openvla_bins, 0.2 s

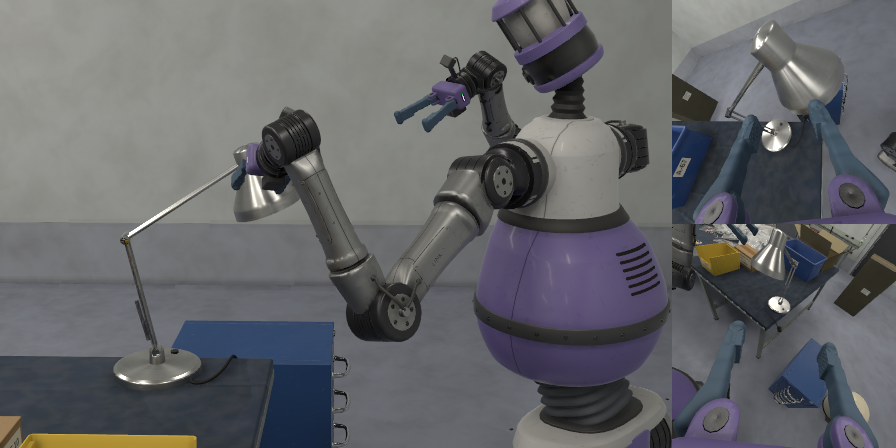R 168 -222 1853, -78 55 -29, -49 -26 83, 90. L -135 -73 1514, -32 28 91, 95 8 31, 60. Camera 1468, 0 -97 -26

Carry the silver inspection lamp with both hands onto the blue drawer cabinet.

112 131 115 129 127 126 230 115 161 124 126 116 118 153
